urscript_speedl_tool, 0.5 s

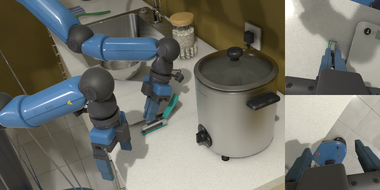R -156 596 624, 0 100 0, -39 0 -92, 94. L -81 667 882, -38 91 -19, -46 0 89, 9. Camera 726, -9 55 83, 99 15 0

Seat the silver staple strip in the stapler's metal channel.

speedl(in_tool([0.000, 0.000, 0.000, 0.00, 0.00, 0.00]), a=5) # right
rq_move(0) # right
speedl(in_tool([-0.011, -0.001, 0.022, -0.01, 0.00, 0.02]), a=5) # left
rq_move(233) # left
